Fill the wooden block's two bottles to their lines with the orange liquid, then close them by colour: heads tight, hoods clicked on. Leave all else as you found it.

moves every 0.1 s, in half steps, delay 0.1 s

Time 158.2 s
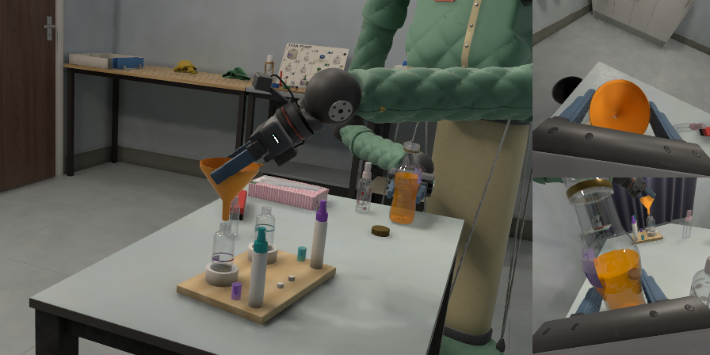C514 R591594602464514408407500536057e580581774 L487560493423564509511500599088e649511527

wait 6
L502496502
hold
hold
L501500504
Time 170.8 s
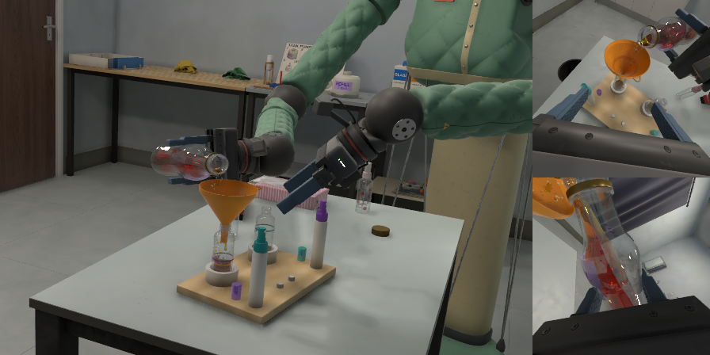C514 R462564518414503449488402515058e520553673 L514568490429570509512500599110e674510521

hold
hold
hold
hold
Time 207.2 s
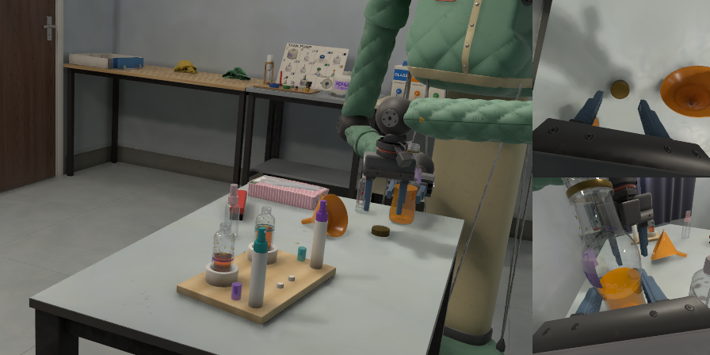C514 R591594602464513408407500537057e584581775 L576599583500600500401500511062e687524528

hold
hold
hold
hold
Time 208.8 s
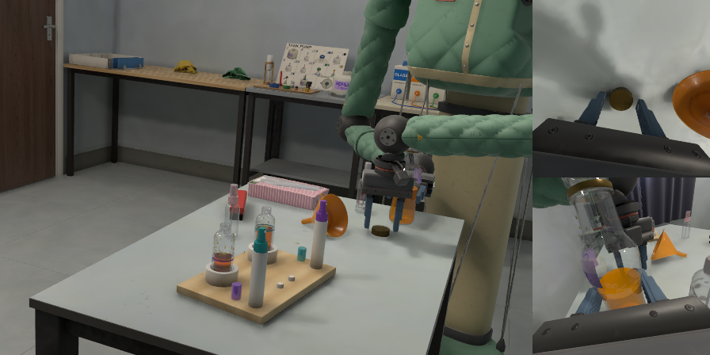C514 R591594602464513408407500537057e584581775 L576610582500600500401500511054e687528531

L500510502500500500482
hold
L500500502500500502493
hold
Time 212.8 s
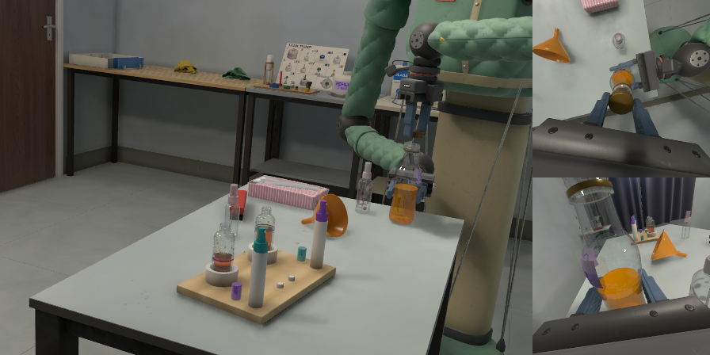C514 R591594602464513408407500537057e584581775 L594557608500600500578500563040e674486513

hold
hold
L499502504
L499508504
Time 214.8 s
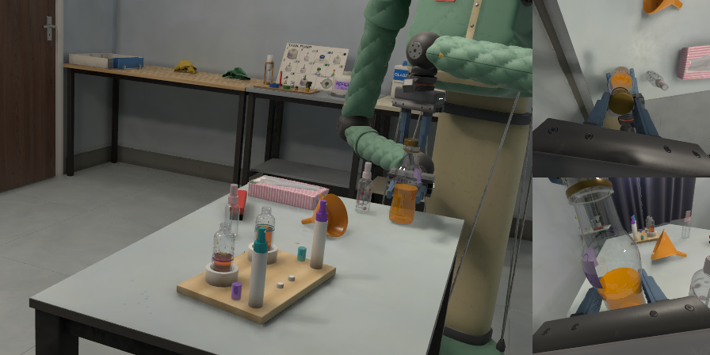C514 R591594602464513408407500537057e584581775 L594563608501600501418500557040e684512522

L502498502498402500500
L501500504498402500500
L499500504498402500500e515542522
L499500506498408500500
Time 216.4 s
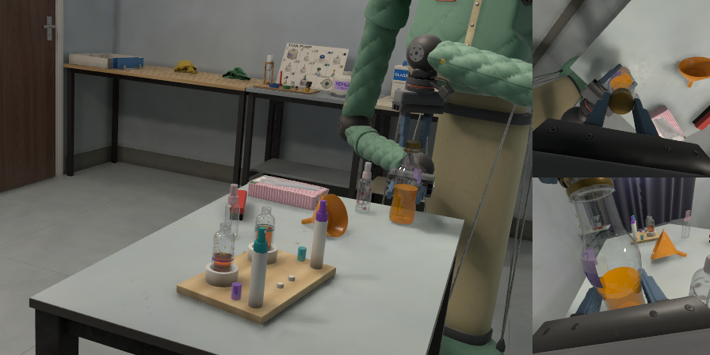C514 R591594602463514408407500537057e584581775 L594564608501600501400501493040e687521526

L499502504500614500500e480450473
L501502504500614502500
L502502502500614500500e481446475
L502502502500616500500
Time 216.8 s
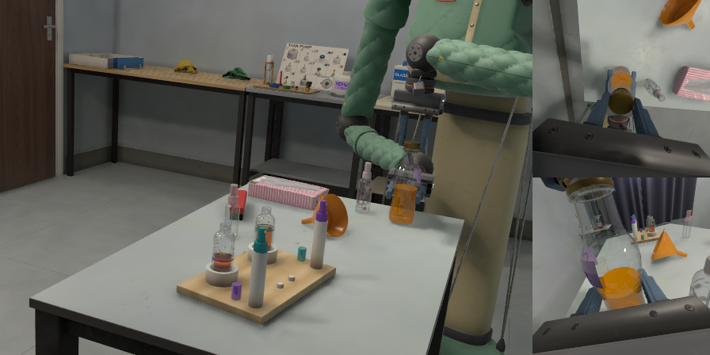C514 R591594602464514408407500536057e584581775 L594564608500600500425500566040e683511521

L500502502502614500500
L501504504502616500500e481448479
L501502504500614500500
L499502504500614500500
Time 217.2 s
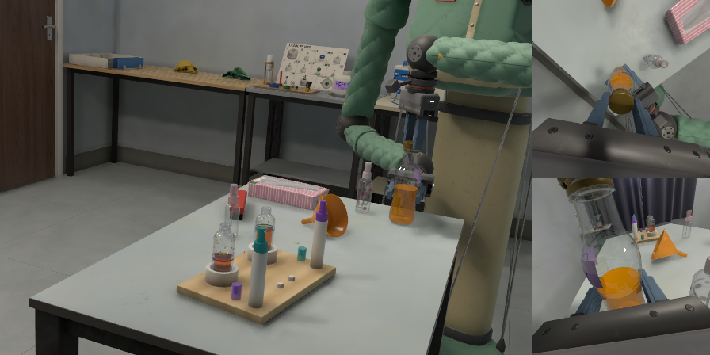C514 R591594602464514408407500536057e584581775 L594564608500600500496500600040e678501517

L499502504502614500500
L502502502502616500500e480448487
L502502502502612500500
L501502504500612500500
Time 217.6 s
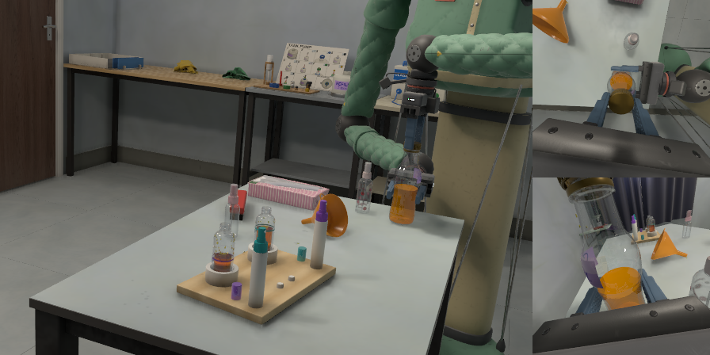C514 R591594602464514408407500536057e584581775 L594564608500600500569500572040e674491514

L499502504500614500500e473450490
L499502504500616500500
L500502502502614500500
L501504504500612500500e473450494
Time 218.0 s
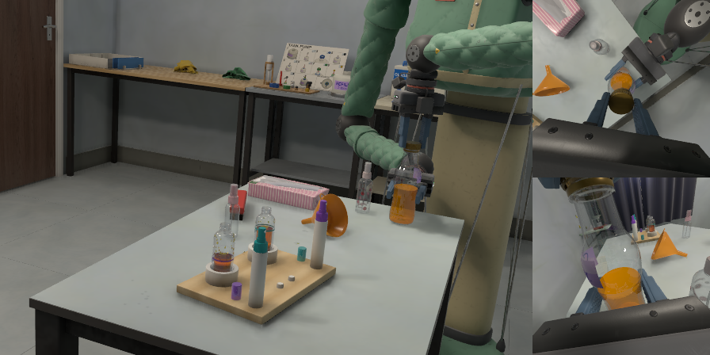C514 R591594602464514408407500536057e584581775 L594564608500600500600500502040e669481513

L501502504500616500500
L501502504500616500500
L502502502500614498500
L502502502500614498500
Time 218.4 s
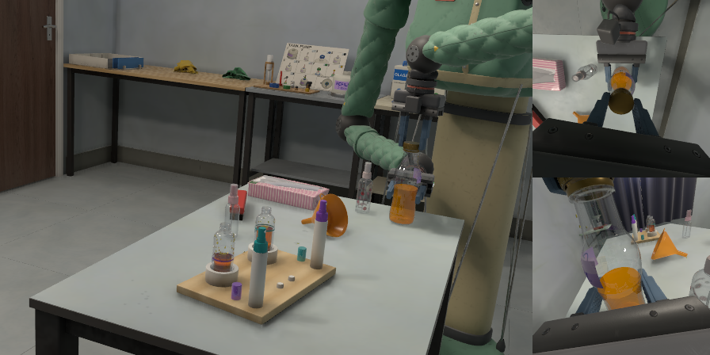C514 R591594602464514408407500536057e584581775 L594565608500600500571500430040e663470512

L500502502500616500500e465442501
L502502502500614500500
L501502504500614500500
L501502504500614498500
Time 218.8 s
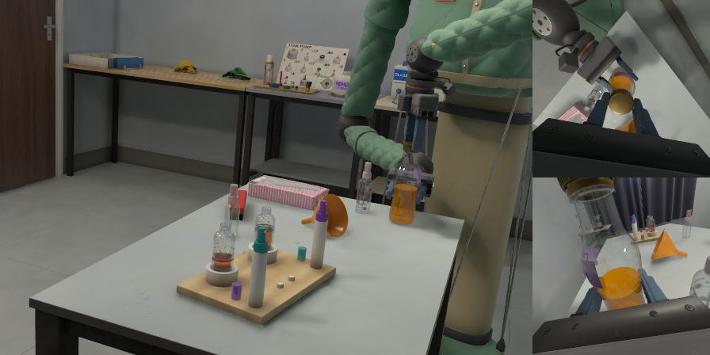C514 R591594602464514408407500536057e584581775 L594565608500600500499500400040e656458513

L502502502500606498510
L502500502500570500500
L502500502500528500500
hold
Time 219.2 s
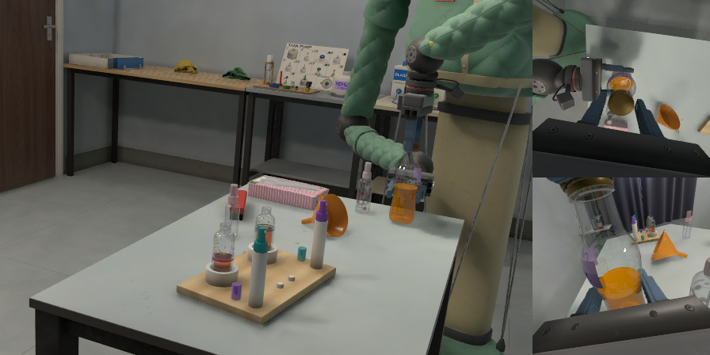C514 R591593602464514408407500536057e584581775 L594565609500600500450500413050e650451514

L500498500500494500500
L500498502500462500500
L502498502500424500500
L502498502500404500500
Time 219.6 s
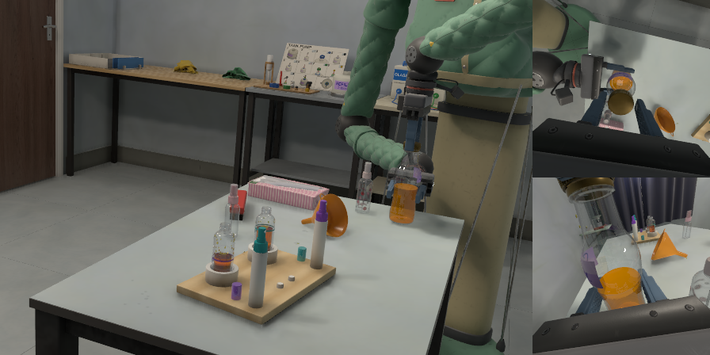C514 R591594602464514408407500536057e584581775 L594565609500600500474500403050e653455513

L502498500500398500500e533546494
L502498502500400500500
L501498504498402500500
L500498502498400500500
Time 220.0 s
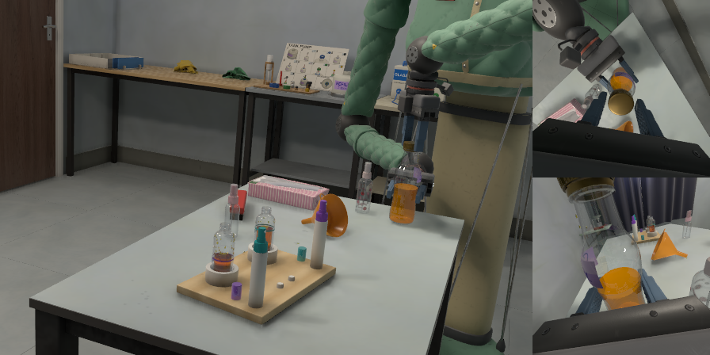C514 R591594602464514408407500536057e584580775 L594565608500600500545500410050e660465512

L500498502500406500500
L500498502500438500500
hold
L499498504498496500500
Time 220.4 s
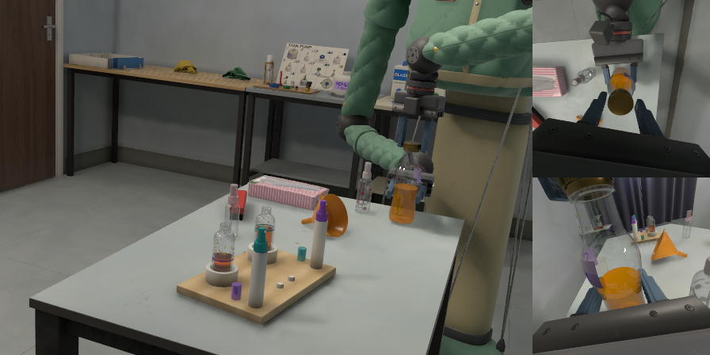C514 R591594602464514408407500536057e584580775 L594565608500600500579500438050e664472512

L499498504500500500486
hold
hold
L502498502
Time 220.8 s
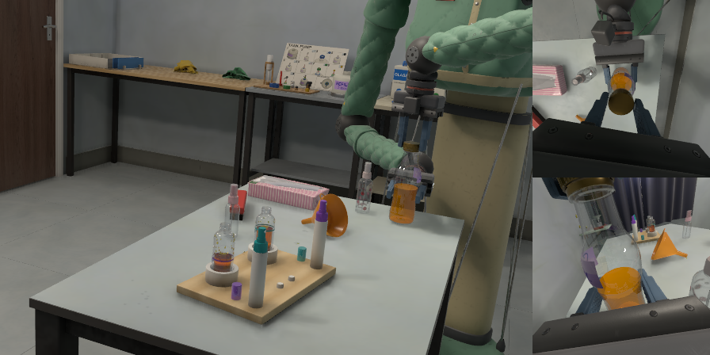C514 R591594602464514408407500536057e584580775 L594565608500600501579500439040e664472512

L502498502500506500500
L500500502500536500500
L500500502498570500494
L499500504498590500500e465454501
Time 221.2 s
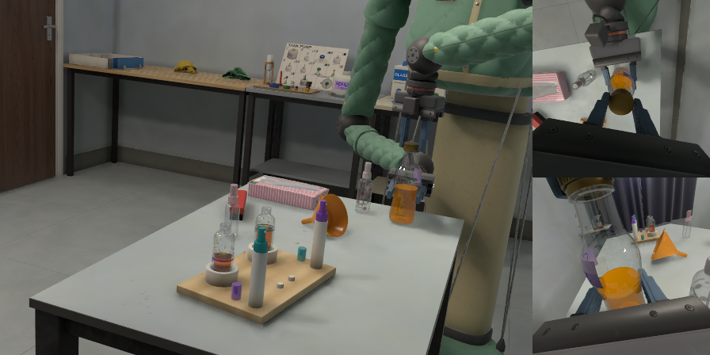C514 R591594602464514408407500536057e584580775 L594565608500600500562500422040e662469512

L499500504500594500500
L500498502500594500500
L502498502500590500500
L502500502500558500500
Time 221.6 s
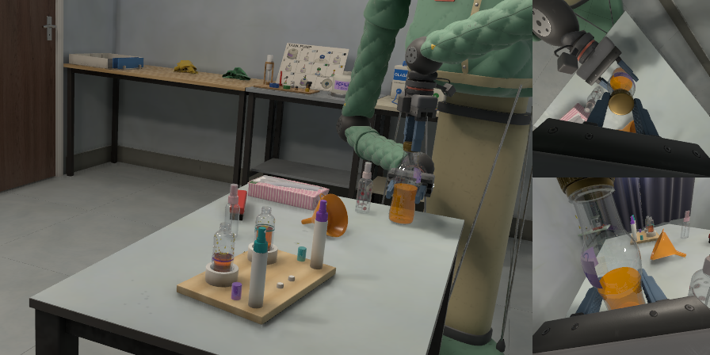C514 R591594602462514408407500538058e585581775 L594565608501600500502500400040e656459513

hold
hold
hold
R502496502500496500540 L500498502500504500518
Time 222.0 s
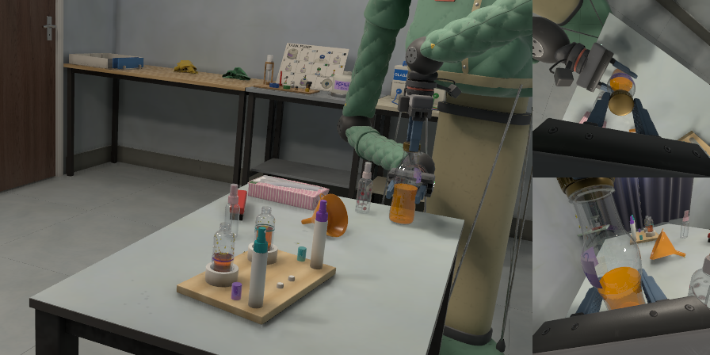C514 R591594602462514408407500538057e585581775 L594565608501600500493500400039e655458513

hold
hold
hold
R502500502
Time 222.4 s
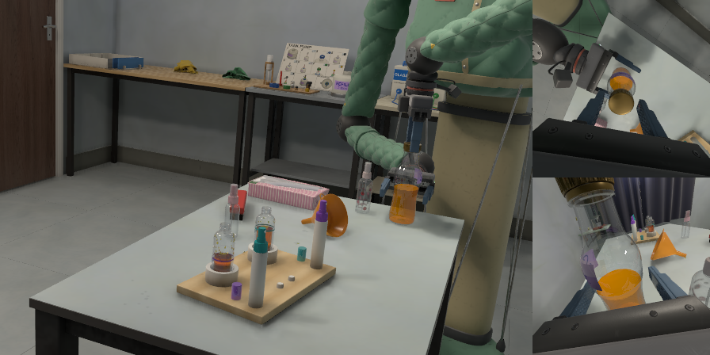C514 R591593602464514408407500537097e584581775 L594565608501600500491500400057e655458513

hold
R503498506 L500494502
R506494517 L502484502
R513488534 L498468500500498500500
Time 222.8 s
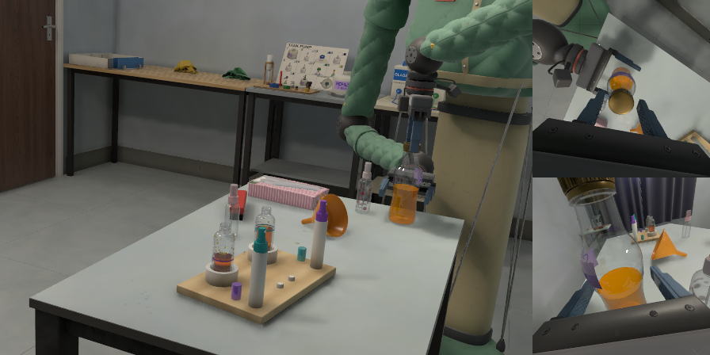C514 R592593603464514408407500536097e584580776 L594564608501600500491500400057e655457513

R521484553e498482542 L495450495500494500500
R523474568e495474554 L485440480500484500483
R520464571500498500500 L471436460500472500500
R512446562498496500500 L456438435500462500500
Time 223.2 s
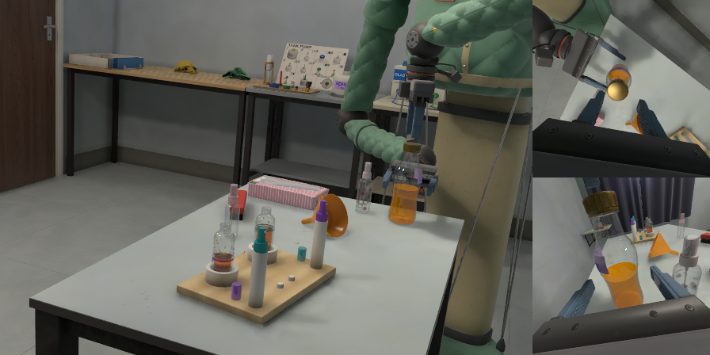C514 R596588615465514408407500536097e584575788 L591553604501600501502501400045e660449512

R497428548498492502500 L447448418498452500500e543464494
R483410536500490502500 L440458407498446500500e535470497
R474394527500488500500 L435464400500444500500e533478496
R468394514498486500500 L435468400500446500500e525486497
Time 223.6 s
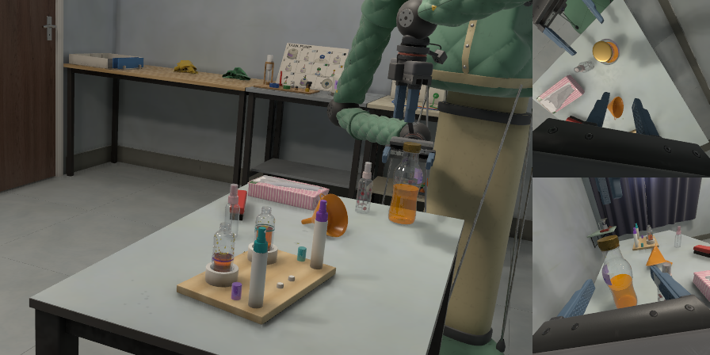C514 R594571623471514405404500529097e573569795 L579544585501600501538500407040e668443511

R464402501498482500500 L435470398498444500500e512490500
R454416482500478500462e376480465 L437472402498446500500e502492500
R447436460500476500500 L440478407498448502500e496496501
R443452446500476500500 L443482413498452502500e492498501
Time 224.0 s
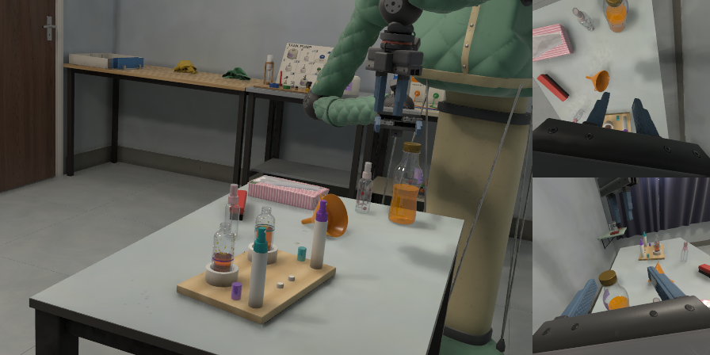C514 R584554620485514402401500515067e548565790 L565539565501600501570500429040e670441511

R442464437498476502500 L447482416498454500500e488502500
R442472435498476502500 L450482420500458500500e484500502
R444478436500476500500 L454484425500460502500
R447482442500478500500 L459486432498462502500
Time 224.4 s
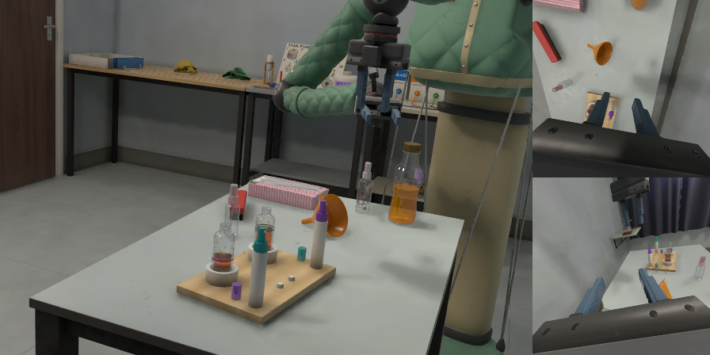C514 R572549606502513401400500498059e521556775 L554536547501600501589500454040e668440511

R451484447500478500500 L460488438498464500500
R457486450500480500500e400430438 L462488442498468500500e469504504
R458488454500482500500e398420433 L465490445500470500500e469504504
R462490456500484500500e406418436 L469490447500472502500e471504504
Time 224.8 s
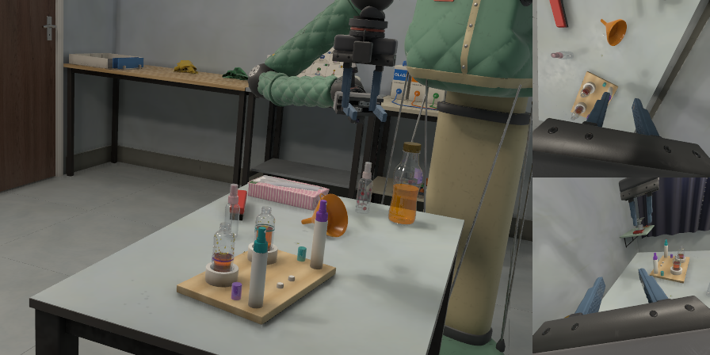C514 R562546595516513402401500484059e500542763 L546534535501600500597499476040e664440512

R463492459502484500500e417422440 L470492451500472502500
R462492456502482502500e426422439 L469490447498472502500
R456492452500480502500e428420434 L464490440498468500500
R453492447500480500500e437424433 L460490436500464500500
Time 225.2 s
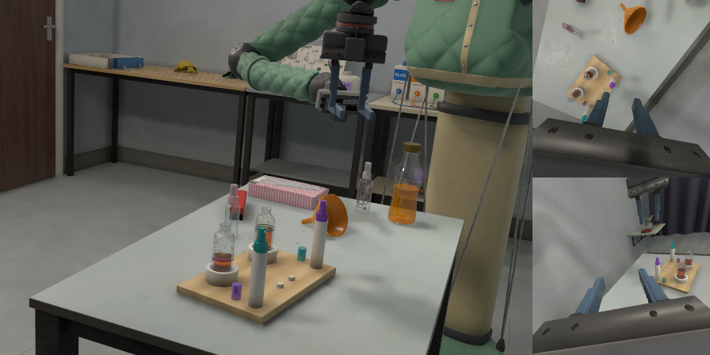C514 R553545586527513405404500472059e485527752 L538533523501600500600499497040e659440513

R446492440500478500500e445428428 L456492427500460500500
R433494426500472500500 L446492410498452500500
R426498419500468500500e465452414 L441492403498448500500e423524518
R421498414500468500500e488488414 L436494396498446502500e414528524
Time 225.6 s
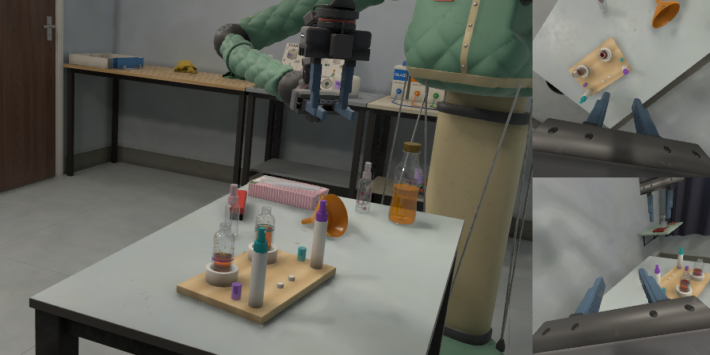C514 R540544571545513411411500455059e476514738 L527532506501600501596499530040e649442515

R423502415502468502500e512528415 L436498396498444502500e405534531
R423504415502468502500e531560407 L436502396498444502500e394542536
R423508417500468502500e543572395 L439506401498446502500e385550545
R424514421500468500500e543560381 L448514412498452500500e384560551
